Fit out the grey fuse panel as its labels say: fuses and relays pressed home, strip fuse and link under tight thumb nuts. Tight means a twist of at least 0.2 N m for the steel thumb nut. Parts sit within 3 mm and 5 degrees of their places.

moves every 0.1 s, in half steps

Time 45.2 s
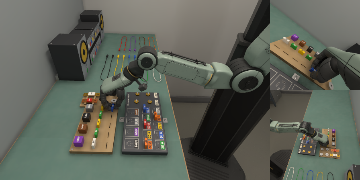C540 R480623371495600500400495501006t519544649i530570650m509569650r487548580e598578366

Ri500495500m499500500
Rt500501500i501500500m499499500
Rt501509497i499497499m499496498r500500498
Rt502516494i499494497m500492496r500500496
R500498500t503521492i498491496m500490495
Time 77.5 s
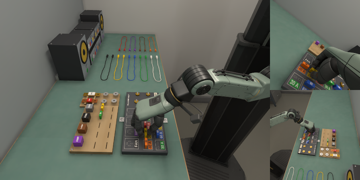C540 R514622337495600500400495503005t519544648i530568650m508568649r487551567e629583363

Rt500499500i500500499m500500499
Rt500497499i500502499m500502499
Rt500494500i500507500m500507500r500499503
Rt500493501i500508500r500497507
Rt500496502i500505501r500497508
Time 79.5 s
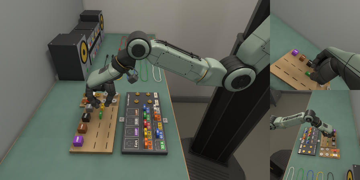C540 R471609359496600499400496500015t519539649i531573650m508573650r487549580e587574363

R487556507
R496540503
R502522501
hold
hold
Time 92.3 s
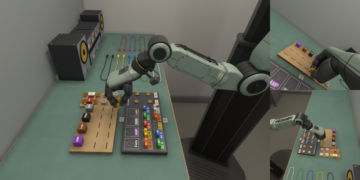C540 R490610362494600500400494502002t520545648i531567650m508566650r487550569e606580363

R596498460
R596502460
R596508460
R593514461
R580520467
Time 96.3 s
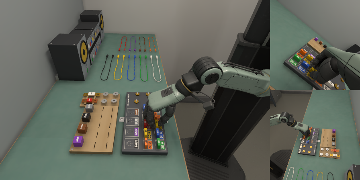C540 R525622348495600500400495497006t520544648i531569650m510568650r487552567e642582364

Rt500499500i499500500m500500499
Rt500497500i500502500m500502500
Rt500494500i500506499m500508500r500499503
Rt500494500m499508500r500499506
Rt499497500i500504500r500499506
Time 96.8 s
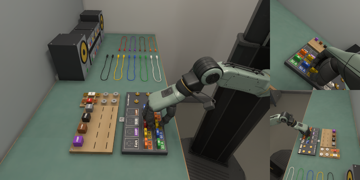C540 R525622347495600500400495496017t520538648i531574649m509572648r487551572e642582364

R497498501t499499501m499506502r500499507
R496482503m498506502r500499506
R493462501r500498505
R480440495
R462428490t500498500i500502500m500501500
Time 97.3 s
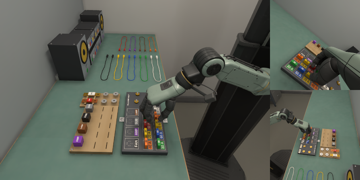C540 R522612347494600500400494496020t519537649i531575650m507578650r487548579e638582364

R438432483t500494500i500506501m501503500
R420446478t500491500i500509501m501506500
R408462476499502497500i500507500
R404472475
R402480474501500498500
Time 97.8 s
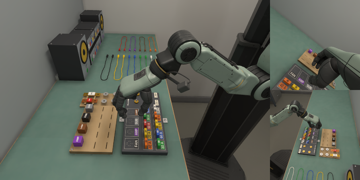C540 R499600341496600500400496497037t519528649i531584650m508584650r487548579e611581360

R405488474501500498500
R403496473
R400504474
R402512474500502500500
R405518474
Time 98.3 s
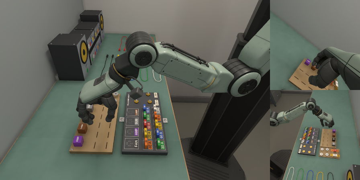C540 R472601333499600500400499498037t519528649i531584650m508584650r487548579e585573354

R408530476499500502500
R416542478499500502500
R436552482
R460554489
R482548495
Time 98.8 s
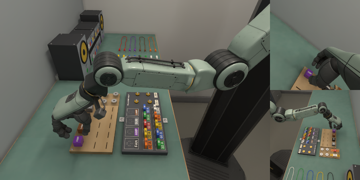C540 R454613329500600500400500498037t519528649i531585650m508584650r487548579e569563351

R495536497
R502522501499500502500
hold
hold
hold
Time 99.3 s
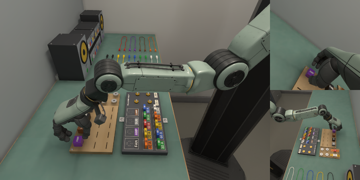C540 R454616328499600500400499498037t519528649i531585650m508584650r487548579e569563351

R501512498
R501526498
R502530501
R502526501
R500514500
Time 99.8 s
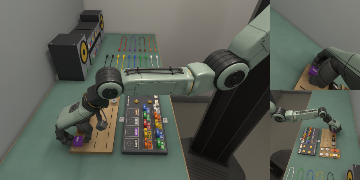C540 R454623328499600500400499498037t519528649i531585650m508584650r487548579e569564351

hold
hold
Rt500503500i500499500m500498500
Rt500506500i500496500m500494500
hold
Rt500505500i500495500m500494500
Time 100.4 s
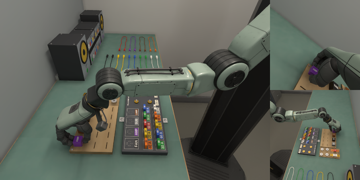C540 R454623328499600500400499498028t519533649i531581650m508580650r487548579e569564351

Rt500504500i500495500m500494500
Rt500499500i500495500m500499500
Rt500502499i499500500m500498499
Rt501509498i499498499m500496498r500500499
Rt502517496i499496498m499493497r500500496
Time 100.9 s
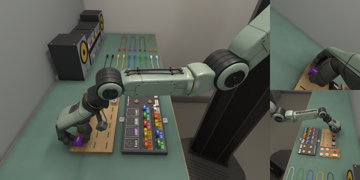C540 R454623328499600500400499498025t519534649i530578650m508577650r487548579e569564351

Rt502519495i499492498m499491497
R500496500r500500496
R500482500m500490496r500500497
R504466500t501517495r500500497
R527456506r500501497
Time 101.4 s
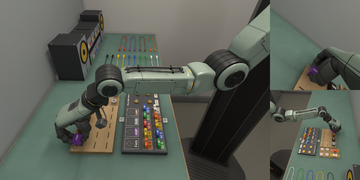C540 R454619328498600500400498498023t520535649i530578650m508577650r487548573e570564351

R552454513500502500500
R575466522r500501497
R590478523
R596490525501502498500r500501497
R598496526
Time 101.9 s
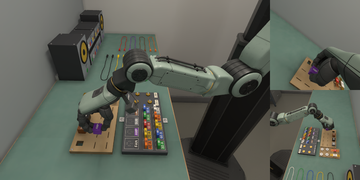C540 R474611334497600500400497500023t520536649i530578650m508577650r487550569e588574355

R595504526501502498500
R592510524499502497500r500501499
R580518520
R564524518
R538528510
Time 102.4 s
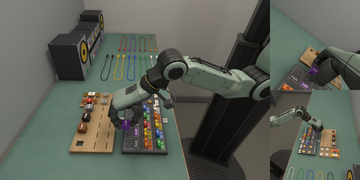C540 R497613340498600499400498501023t520536649i530578650m508577650r487551567e610581359

R516526504
R503516502
hold
hold
hold
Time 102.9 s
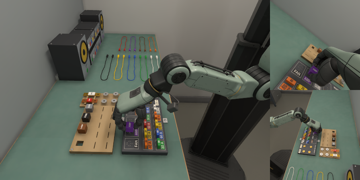C540 R499617340498600499400498501023t520536649i530578650m508577650r487551567e612581360

R500504500501494498500
R500508500500490500500
R500510500500492500500
R500510500
R500508500
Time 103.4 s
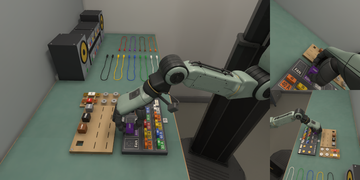C540 R499619340499600500400499496023t520536649i530578650m508577650r487551567e612581360

R501510498
R501510498t500517495i500492498m499491497
hold
hold
R502512501t501526491i498488496m499487495
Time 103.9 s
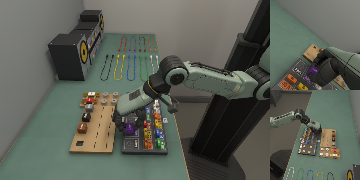C540 R499619340499600500400499496023t519535648i531578650m508577650r487551567e612581360

R502518501t503533488i498484495m499483493
R502522501t503533487
R502524501
R500528500
R500532500501500498500t504533487m499483493
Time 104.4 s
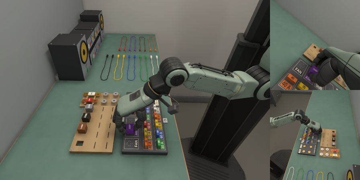C540 R499621340498600499400498496021t519536648i531577649m508576650r487551567e613581360

R502534501
R500536500
hold
R502530501
hold
